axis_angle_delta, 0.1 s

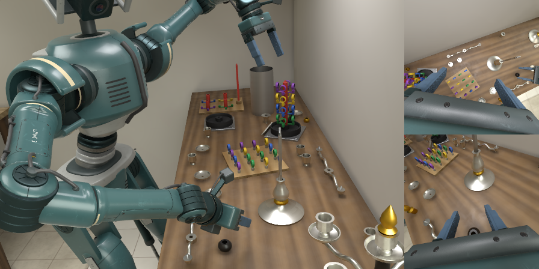R 428 -109 874, 17 72 -67, 97 -24 0, 58. L 437 261 1175, 41 -10 -91, -25 -97 0, 110. Base. Camera 686 -805 1439, -38 83 -41, 92 38 -10

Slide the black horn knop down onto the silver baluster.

right position: -1.5 -2.5 -0.6; rotation: -0.15 -0.04 0.99 3.1
left position: 0.0 0.0 0.0
base: 0.0 0.0 0.0
